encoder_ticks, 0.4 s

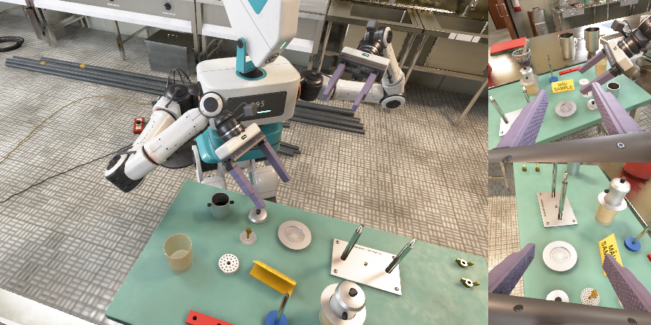R joints 77 38 -44 130 -115 93 42, 474 -70 145, 66 43 -62, 57 -82 4, 108. L joints 77 68 -11 132 -69 74 24, 351 151 302, 59 -73 -35, -77 -63 2, 70. Torso joints 194. Base. Camera 901 -311 699, -68 25 -69, 30 95 5
2927,2482,1551,3523,743,3101,2523,108,2920,2827,1920,3546,1263,2892,2322,70,194,0,0,2048

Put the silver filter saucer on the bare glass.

2913,2364,1426,3405,656,3137,2596,108,2919,2827,1921,3546,1264,2891,2321,70,194,0,0,2048
